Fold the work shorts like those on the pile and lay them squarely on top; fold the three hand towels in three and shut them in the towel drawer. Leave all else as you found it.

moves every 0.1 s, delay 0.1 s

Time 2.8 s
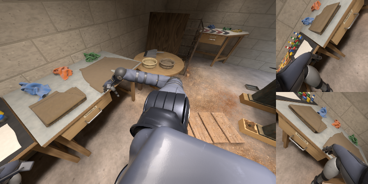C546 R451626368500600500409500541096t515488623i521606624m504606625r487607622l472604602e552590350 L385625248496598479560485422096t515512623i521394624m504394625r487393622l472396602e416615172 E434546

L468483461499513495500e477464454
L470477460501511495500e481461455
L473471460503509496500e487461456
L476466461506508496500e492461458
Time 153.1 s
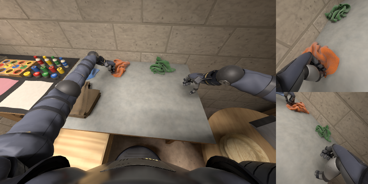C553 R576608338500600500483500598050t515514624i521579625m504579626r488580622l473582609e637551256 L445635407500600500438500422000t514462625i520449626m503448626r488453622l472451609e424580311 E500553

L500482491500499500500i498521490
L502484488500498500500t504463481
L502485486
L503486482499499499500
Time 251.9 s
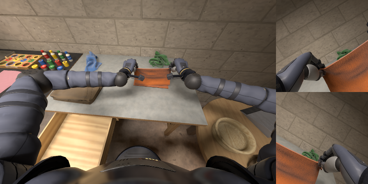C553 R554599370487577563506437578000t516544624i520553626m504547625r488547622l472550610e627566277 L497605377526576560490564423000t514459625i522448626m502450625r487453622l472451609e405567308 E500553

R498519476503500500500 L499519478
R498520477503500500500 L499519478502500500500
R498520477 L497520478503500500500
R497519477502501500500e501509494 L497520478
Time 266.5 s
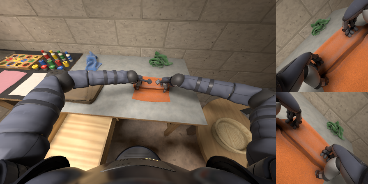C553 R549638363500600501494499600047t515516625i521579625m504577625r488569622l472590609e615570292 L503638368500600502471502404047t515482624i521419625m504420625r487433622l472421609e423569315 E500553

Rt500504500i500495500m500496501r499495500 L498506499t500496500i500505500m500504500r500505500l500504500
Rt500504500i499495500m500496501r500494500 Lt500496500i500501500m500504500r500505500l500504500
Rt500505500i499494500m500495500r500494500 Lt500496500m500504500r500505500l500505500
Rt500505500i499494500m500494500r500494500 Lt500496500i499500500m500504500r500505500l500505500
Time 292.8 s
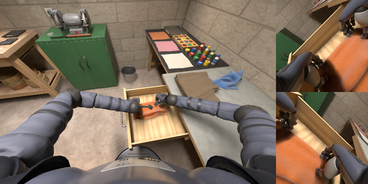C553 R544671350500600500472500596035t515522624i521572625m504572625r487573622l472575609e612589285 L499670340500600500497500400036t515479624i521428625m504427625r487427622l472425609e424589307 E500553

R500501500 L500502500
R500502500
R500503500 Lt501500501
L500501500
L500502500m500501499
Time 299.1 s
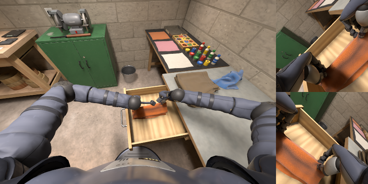C553 R545651339502600491472509596002t515534625i521550625m508551627r487547621l473549609e620578282 L500651331500600492498492400000t515466624i521451625m504451626r488453621l472451609e420580310 E500553

R503482484498500499500e508488495 L503482485497500501500
R503486487498500499500 L502486487
R502490490498500500500 L501489491498500500500
R501494495 L500495495
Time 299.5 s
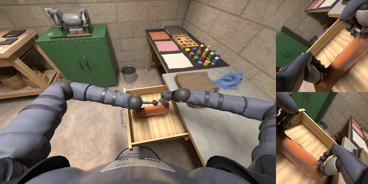C553 R546644334504599490472511595002t515534625i521550625m508550627r487547621l473549609e622575280 L501644325499599489498489401000t515466624i521451625m504451626r488453621l472451609e421578311 E500553

hold
hold
L500500500
hold
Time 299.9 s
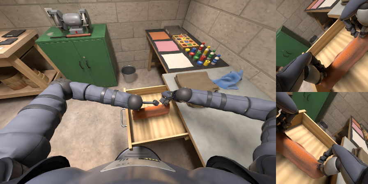C553 R546643332503599489472512595002t515534625i521550625m508550627r487547621l473549609e623574280 L501643324500599488498488401000t515466624i521451625m504451626r488453621l472451609e421578311 E500553

hold
hold
hold
hold
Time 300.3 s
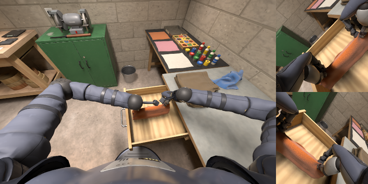C553 R546643332503599488472512595002t515534625i521550625m508550627r487547621l473549609e623574280 L501643324500599488498488401000t515466624i521451625m504451626r488453621l472451609e421578311 E500553

R500500499
hold
hold
hold
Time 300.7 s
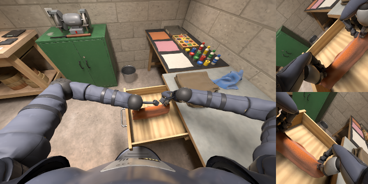C553 R546643332503599489472512595002t515534625i521550625m508550627r487547621l473549609e623574280 L501643324500599488498488401000t515466624i521451625m504451626r488453621l472451609e421578311 E500553

hold
hold
hold
R502491498 L501491498
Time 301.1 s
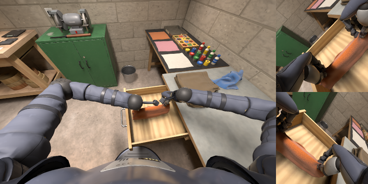C553 R546643332503599488472512595002t515534625i521550625m508550627r487547621l473549609e623574280 L501643324500599488498488401000t515466624i521451625m504451626r488453621l472451609e421578311 E500553

R503483496 L502483496500501500500e502489504
R504479495 L503478495
R504479494 L503479494
R504479495499500499500 L503479495
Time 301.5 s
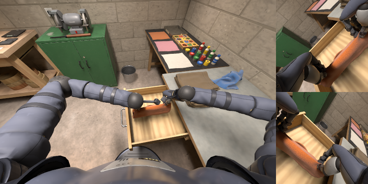C553 R547637331503599489472512595002t515534625i521550625m508550627r487547621l473549609e625571278 L502637323500599488497488401000t515466624i521451625m504451626r488453621l472451609e421574312 E500553

R503481495 L502481496
R502488497 L501488497
L500496498500501500500
hold
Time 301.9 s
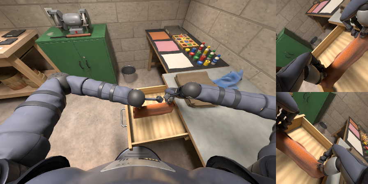C553 R549630329504599488473513595002t515534625i521550625m508550627r487547621l473549609e627568277 L503630321500599488497488401000t515466624i521451625m504451626r488453621l472451609e422571314 E500553

L499500501
hold
hold
hold
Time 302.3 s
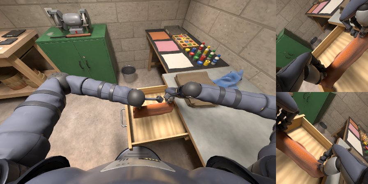C553 R549630329504599488473513595002t515534625i521550625m508550627r487547621l473549609e627568277 L503629321500599488496488401000t515466624i521451625m504451626r488453621l472451609e422571313 E500553

hold
hold
hold
hold
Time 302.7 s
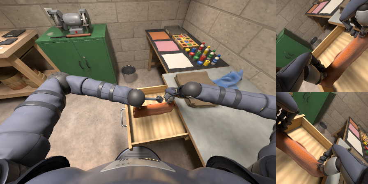C553 R549630329504599488473513595002t515534625i521550625m508550627r487547621l473549609e627568277 L503629321500599488496488401000t515466624i521451625m504451626r488453621l472451609e422571313 E500553

hold
R501504496 L500504496
R501508491 L500508492499499500500
R501512488499500500500 L500513489498499500500
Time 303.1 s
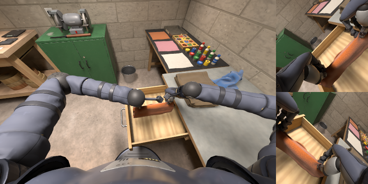C553 R549630328504599488473513595002t515534625i521550625m508550627r487547621l473549609e627568276 L503630320500599488496488401000t515466624i521451625m504451626r488453621l472451609e422572313 E500553

R502515488498500500500 L500516488498500501500
R502520491497499500500 L500519491498500501500e503507499
R501522495498499499500 L500522495498500500500
R500524500498500499500e496506505 L499524501498500500500
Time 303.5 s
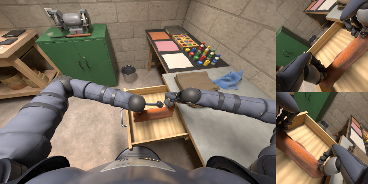C553 R549638323504599485472515595002t515534625i521550625m508550627r487547621l473549609e627571275 L503637316499599485497485401000t515466624i521451625m504451626r488453621l472451609e424576313 E500553

R500524505 L498525505498500500500
R499523509499500500500 L497524508
R498522511 L497522511
R498521514 L496520514
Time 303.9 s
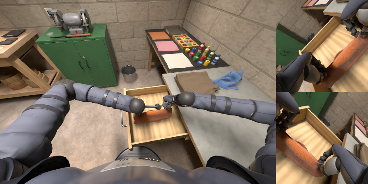C553 R549646325504599484472517594002t515534625i521550625m508550627r487547621l473549609e625573277 L503646317499599483497483402000t515466624i521451625m504451626r488453621l472451609e423580311 E500553

R498520516 L496519516
R498519517 L496519517
R498519517501500500500 L496520517501500500500e500503499
R498519517502500500500 L496519517
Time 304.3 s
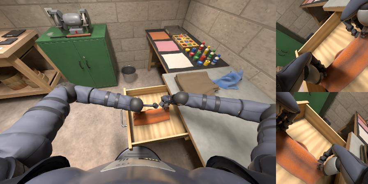C553 R548654331504598483472517594002t515534625i521550625m508550627r487547621l473549609e621578280 L502654324499598483497483402000t515466624i521451625m504451626r488453621l472451609e423583310 E500553

R498518517502500500500 L496518517502500500500
R498517517502500500500 L496518517503500500500
R497517518503500501500 L496517517503500500500
R497516518504500501500 L495516518503500500500
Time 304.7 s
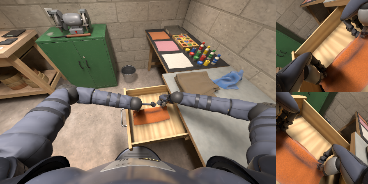C553 R547662339504599486472515595002t515534625i521550625m508550627r487547621l473549609e616583284 L501662332499599486497486401000t515466624i521451625m504451626r488453621l472451609e423585309 E500553

R498515518504500501500 L495515519504500500500
R498513518504500501500e490506507 L496514519505500500500
R498512518504500501500 L496512517504500500500
R498509515504500501500 L496509514504500500500
